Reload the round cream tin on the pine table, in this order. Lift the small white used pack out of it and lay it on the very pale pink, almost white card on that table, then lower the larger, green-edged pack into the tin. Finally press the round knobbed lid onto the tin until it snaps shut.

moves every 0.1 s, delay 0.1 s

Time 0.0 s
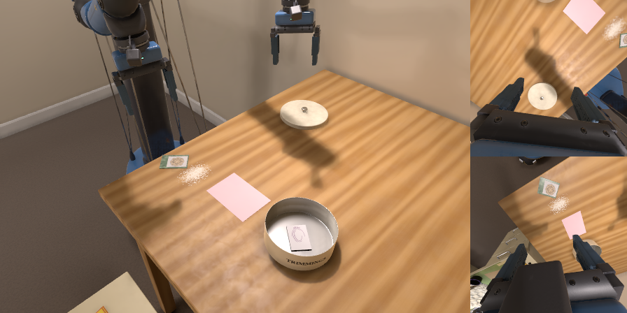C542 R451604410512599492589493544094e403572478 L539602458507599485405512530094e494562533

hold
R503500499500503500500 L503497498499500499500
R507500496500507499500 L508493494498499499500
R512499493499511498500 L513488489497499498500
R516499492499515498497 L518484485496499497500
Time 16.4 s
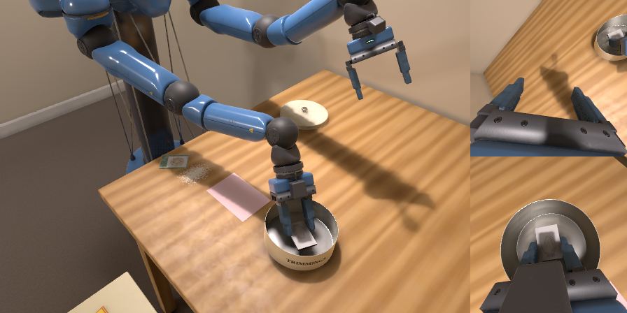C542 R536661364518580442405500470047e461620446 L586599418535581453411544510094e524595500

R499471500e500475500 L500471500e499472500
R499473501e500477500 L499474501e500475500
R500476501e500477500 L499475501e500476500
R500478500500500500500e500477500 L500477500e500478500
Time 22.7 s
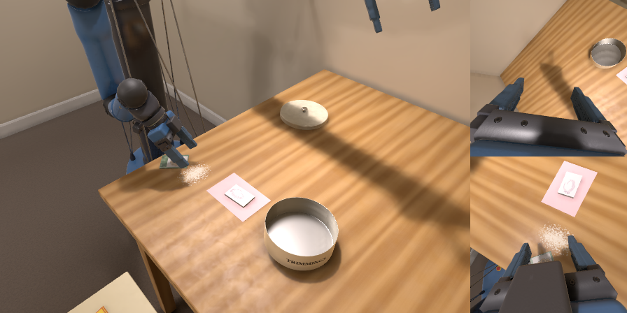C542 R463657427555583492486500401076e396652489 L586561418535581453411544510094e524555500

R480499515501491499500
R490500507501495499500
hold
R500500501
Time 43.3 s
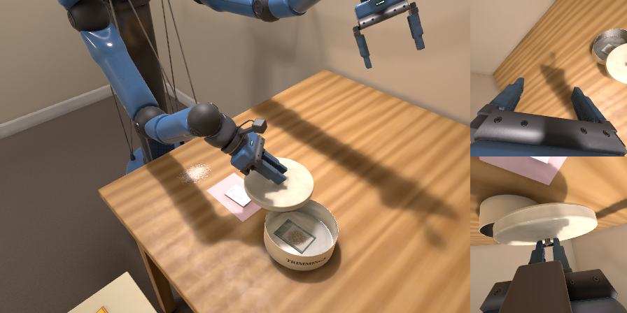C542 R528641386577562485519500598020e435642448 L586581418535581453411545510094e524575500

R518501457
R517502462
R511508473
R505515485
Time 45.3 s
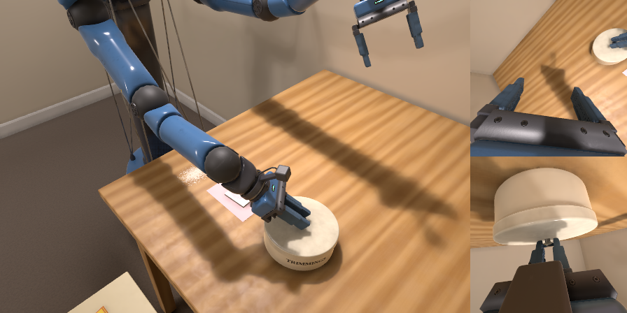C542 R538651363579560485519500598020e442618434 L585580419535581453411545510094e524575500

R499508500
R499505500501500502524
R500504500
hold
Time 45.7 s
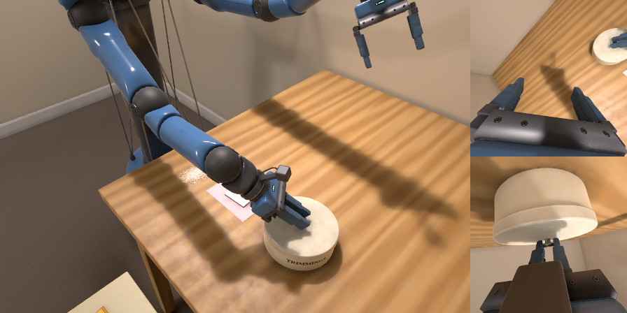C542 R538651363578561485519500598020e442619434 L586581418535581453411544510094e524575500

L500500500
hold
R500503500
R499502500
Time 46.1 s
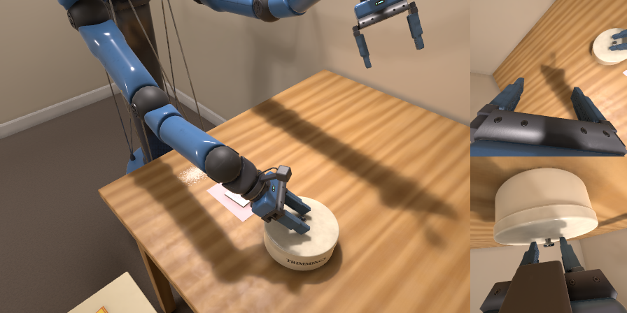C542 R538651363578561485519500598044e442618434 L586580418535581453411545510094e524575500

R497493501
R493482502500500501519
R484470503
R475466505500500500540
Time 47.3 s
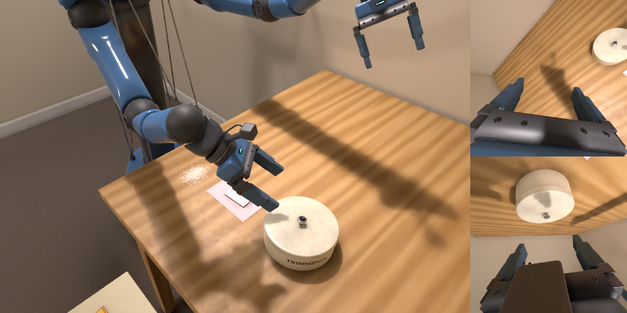C542 R521628367577562485519500598094e435628435 L586581418535581453411544510094e524575500

hold
hold
hold
hold
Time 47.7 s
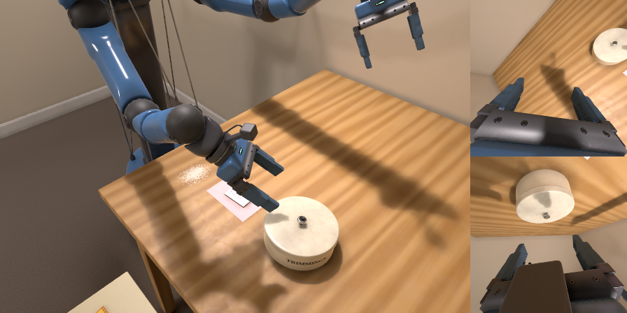C542 R521628366577562485519500598094e435628435 L586581418535581453411544510094e524575500

hold
hold
hold
hold
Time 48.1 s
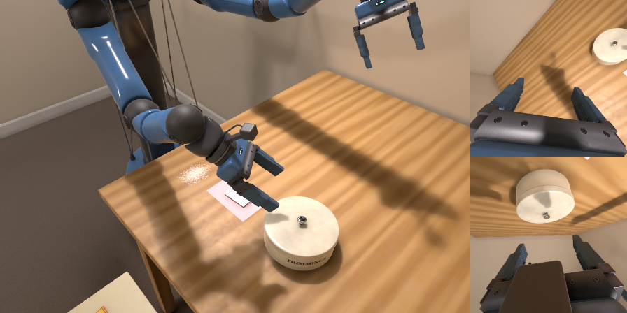C542 R521628366577562485519500598094e435628435 L586581418535581453411544510094e524575500

done
